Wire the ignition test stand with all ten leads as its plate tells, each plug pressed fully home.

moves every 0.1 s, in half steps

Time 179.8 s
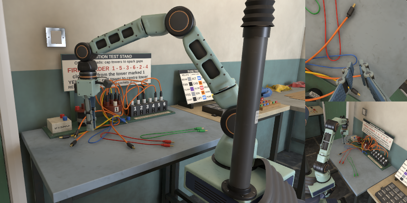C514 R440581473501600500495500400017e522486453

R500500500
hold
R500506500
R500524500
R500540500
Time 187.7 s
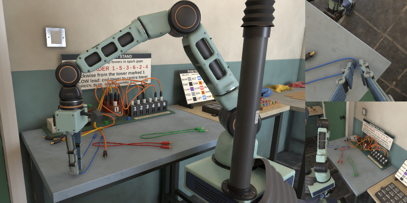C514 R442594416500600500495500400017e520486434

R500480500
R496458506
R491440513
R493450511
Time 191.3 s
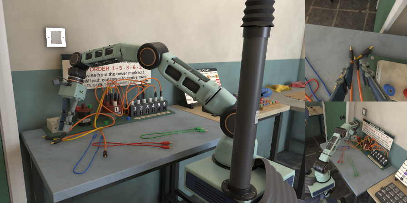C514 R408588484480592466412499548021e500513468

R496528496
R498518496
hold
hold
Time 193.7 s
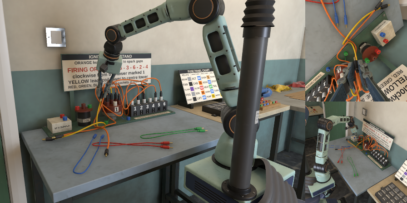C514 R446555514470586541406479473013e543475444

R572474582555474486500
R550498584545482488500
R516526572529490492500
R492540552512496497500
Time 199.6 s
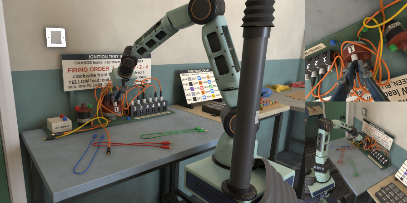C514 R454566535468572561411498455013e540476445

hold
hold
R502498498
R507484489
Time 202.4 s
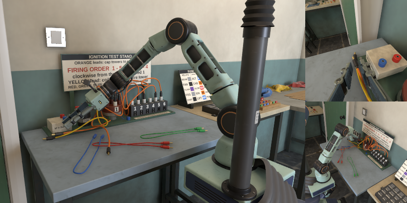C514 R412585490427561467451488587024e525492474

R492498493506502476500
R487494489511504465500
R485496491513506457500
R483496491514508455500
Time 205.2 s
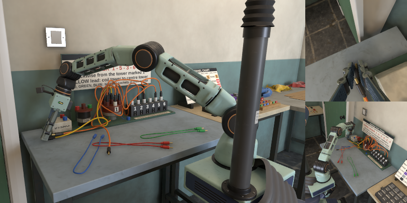C514 R391595479463591481455500589013e496513458

hold
hold
hold
R509498491502490500500
R520498477502478500500
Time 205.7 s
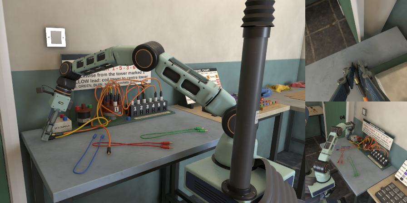C514 R392595479464591481452500588013e497512458

R529498462500470500500
R536500455500464500500
R540500455500462500500
R542498457498464500500
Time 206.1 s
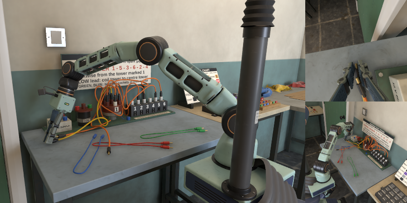C514 R399595470469591473432499573013e500507457

R533498466498472498500
R524500476498480498518
R513502485
R504500496500496500500
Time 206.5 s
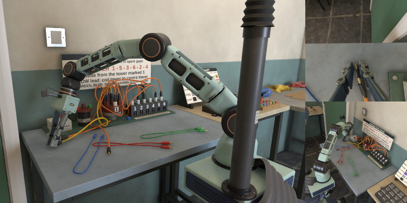C514 R405595464474591468422500562021e502505457

hold
R500498502
R504488504
R505472508
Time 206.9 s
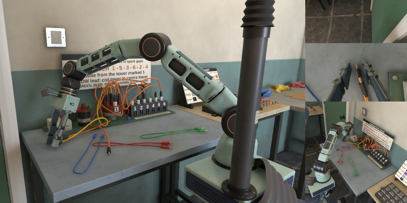C514 R405594464474591468421499561031e502505457

R509450513
R513436515
R515434517
R511446515
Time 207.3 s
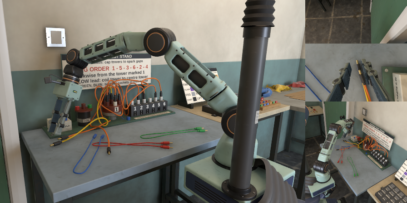C514 R408581468474591468421499562031e506501458

R506468506
hold
hold
hold
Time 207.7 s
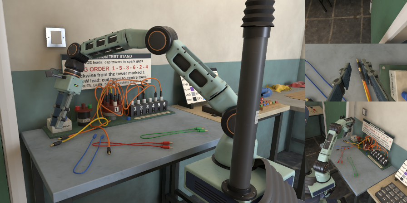C514 R408577469474591468421499561031e507500458

R509510515496496504493
R518520529489492507500
R525530544485490509500
R525536544485488509500
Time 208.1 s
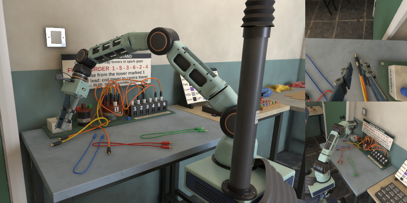C514 R412582475472587460418500557024e509500464

R518540529487490507500
R507538513492494503500
R500532500498498502500
R498526498
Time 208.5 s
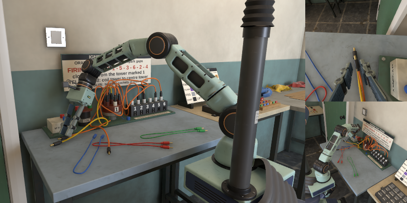C514 R414590478471584454415500553024e508504470

R498516496
hold
hold
R500500500500500500476
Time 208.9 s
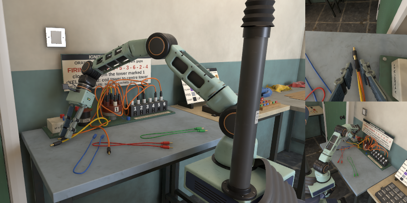C514 R414591477471584454415500553024e508505470

R500500500
hold
hold
hold
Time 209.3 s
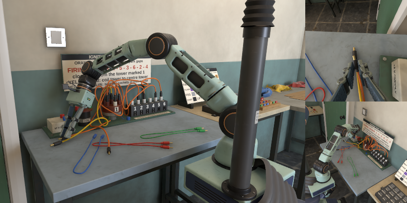C514 R414591477471584454415500553013e508505470

hold
hold
hold
R489498509504510496500
R480498519507520492500
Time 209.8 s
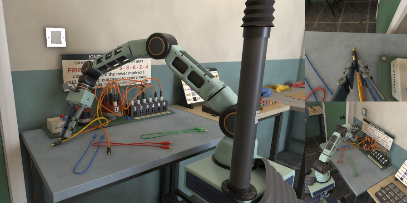C514 R413591478471585456417500556013e507505469

R478504520509522493500
R478512520508522495500
R480514519508520497500
R487514513504516496510
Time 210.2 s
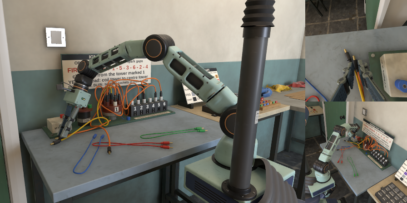C514 R408593482469589466427501568013e505506467

R493510508502510498507
hold
hold
R500502498
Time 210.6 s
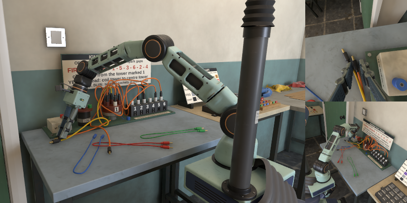C514 R407594484468589468430501571020e504506466

R502490500
R506474502500498500504
R512460503498490502500
R518454499496480504500
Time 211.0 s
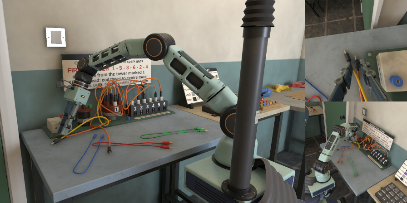C514 R409589484468589467428501569024e506505466

R524458496492470505500
R527466492489464507500
R521474494489470507500
R514482495494480506500
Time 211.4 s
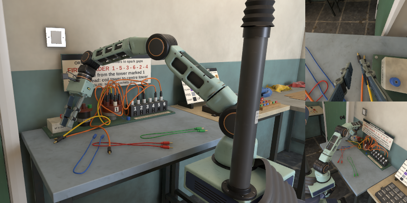C514 R414581483473585455414500552024e508505471

R508490497496490504500
hold
hold
hold
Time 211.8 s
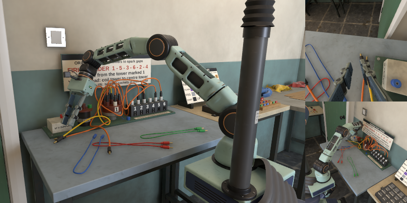C514 R415580482474584452412500548024e508506472

hold
R487512489500498498497
R474524478
R462536469500498498500
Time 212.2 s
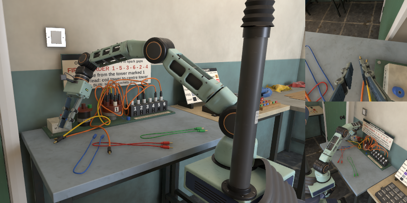C514 R411583479475584452412501547021e506508472

R460538469
R470542476
R485538487500500500500
R494532494
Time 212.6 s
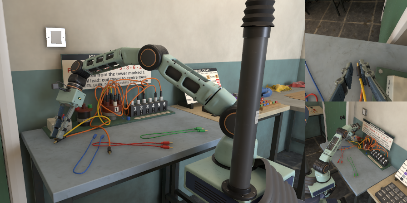C514 R406592475476584451411501546021e500515471

R496528496
R500516500
hold
hold
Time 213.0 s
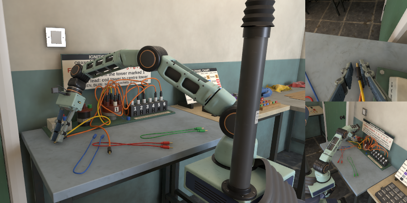C514 R405595475476584451411501546021e500516471

R500500500500500500479
R500500500
hold
hold
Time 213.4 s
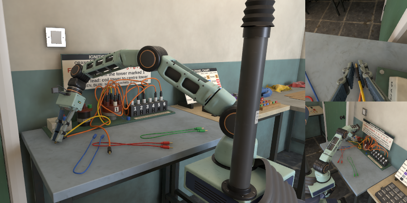C514 R406595475476584451411501546014e500516471

hold
hold
hold
hold
R513500489500490500500
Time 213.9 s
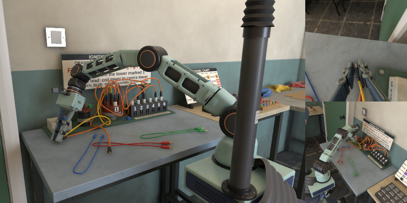C514 R406595475476584451411501546013e500516471

R526498478500482500500
R528498476498482500500
R524498480498484500510
R515500487
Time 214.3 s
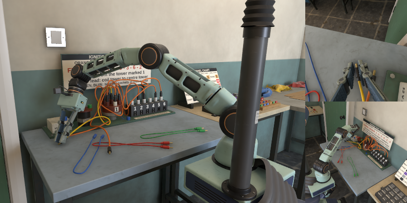C514 R411594470482584448406501535013e501513471

hold
hold
hold
hold
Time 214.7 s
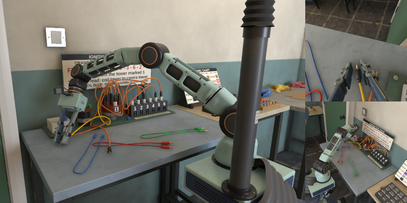C514 R411594469483584448406501534023e501513470

R500498500
R500484502
R501470508
R508462525
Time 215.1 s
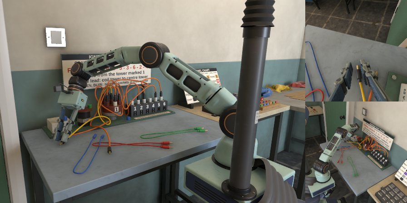C514 R412591470483584448406501534023e502512470

R513466541
R516470551
R518478554
R515486543500498500500
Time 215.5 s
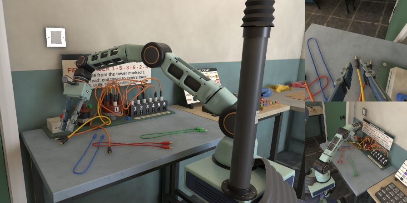C514 R415584480483584448406501534023e504513475

R510490531
R505496514
R502500504
hold
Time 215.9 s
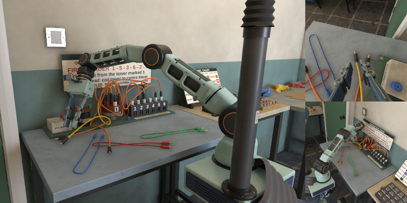C514 R416583484483584448406501533023e504514477

hold
R495504488512502495500
R490512473523504492500
R487518459531504490500
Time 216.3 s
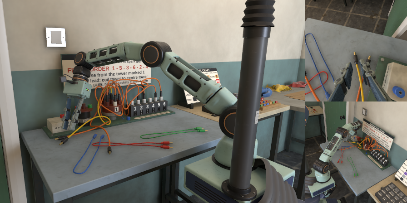C514 R415585480486589458406501535023e503512472

R487524461533504489500e486474425
R490528471523504492500
R495532486510502497500
R500532498
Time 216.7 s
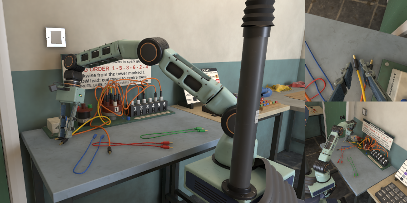C514 R413591475489595471407501537023e500509461

R498524498
R500514498
R500504500
hold
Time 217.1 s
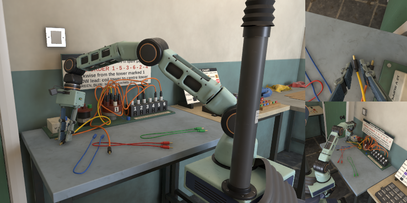C514 R413594475489595471407501537023e500509461

R500500500500500500476
hold
hold
hold
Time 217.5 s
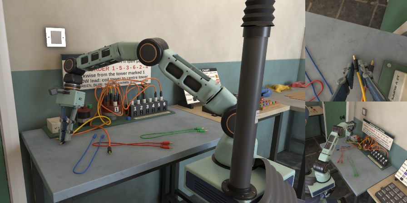C514 R413594475489595471407501537014e500509461

hold
hold
hold
hold
R500478502502500500500
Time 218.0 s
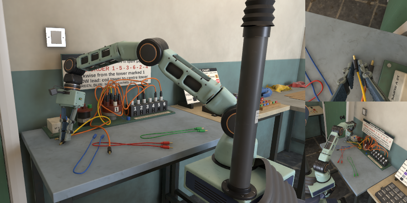C514 R413594475489595471407501537013e500509461

R502452504506496502500
R507428517521486512500
R514420531536474521500
R519414540550466524500
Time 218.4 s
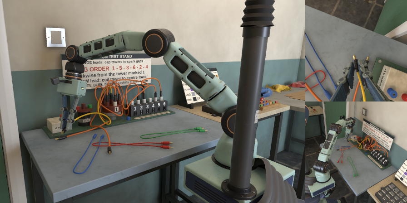C514 R414580479483597484404488526013e507499456

R522422550558462523500
R522430554563462519500
R524434558565462515500
R526438558569462511500
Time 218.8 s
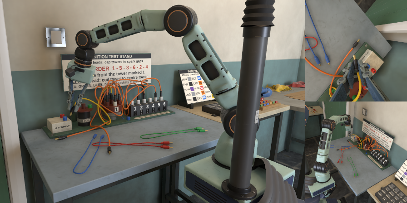C514 R419564490468592521405470488013e523484445

R527442560570466508500
R527444564572468504500
R525448566570470502500
R512466571566476499500
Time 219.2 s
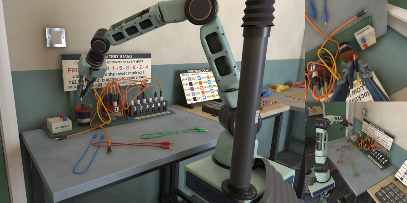C514 R425552503455571554414483451013e536477437

R498490572558482497500
R483520563538488497500
R476538548518496499500
R479540538
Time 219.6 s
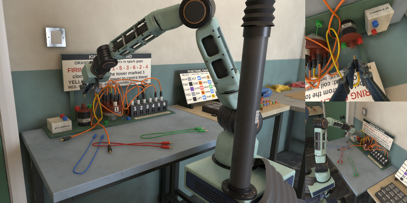C514 R423555516450554567420500441013e529480432

R482530525
R491514513
R498506506
hold
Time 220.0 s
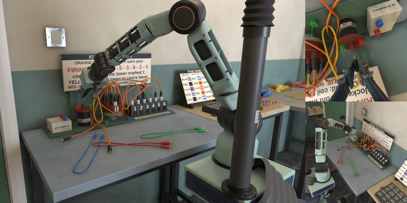C514 R420559519450554568419500441013e524483432

hold
R500506498
R500510496
R500512498
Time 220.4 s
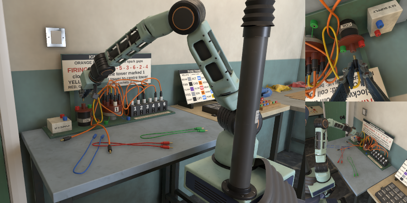C514 R420560519450554568419500441013e523483432

R500514500
R500514500
R500512498
R502510496
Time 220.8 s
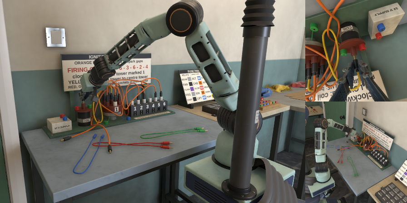C514 R421563519450554568419500441013e522484430

R504506496
R500504496498500498500
R496504498
R496506502
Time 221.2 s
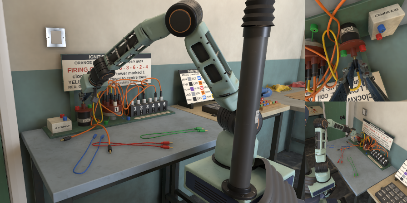C514 R420564519451554568419500441013e521485431

R498506506
R502506506
R506506504
R504508500
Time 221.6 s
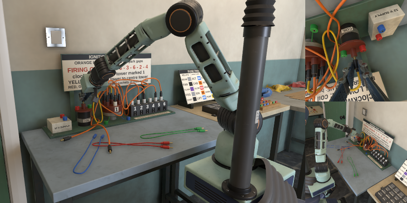C514 R421564519450554567420499440013e522484431

R502510498
hold
R500510500498500496500
hold
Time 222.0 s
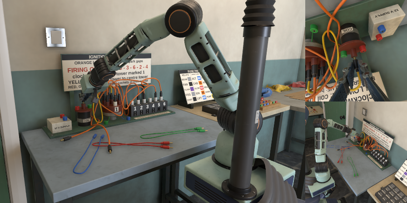C514 R420564519450554568420500441013e521485430

hold
R502506500
R502510500
R500516500498500498500
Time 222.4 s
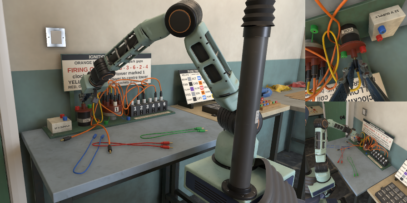C514 R420565519450555567420500441013e521485431

R500520500496500498500
R500522502
R500526500496500496500
R500530500
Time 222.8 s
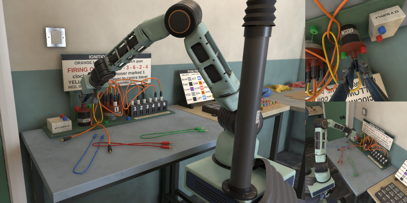C514 R421565519450555567420500441013e520485431

R500534500
R500534500
R500536502
R500540502
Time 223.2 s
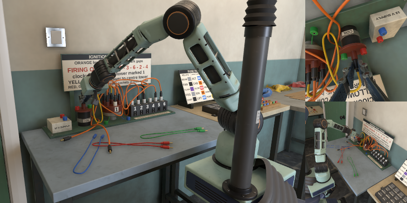C514 R421566519450554568420500441013e519486429

R500546502
R500550502
R500554502
R496506504498500498500
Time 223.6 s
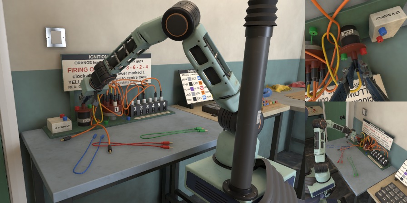C514 R421566519449553568420500441013e518487427

R496506504498500498500
hold
hold
hold
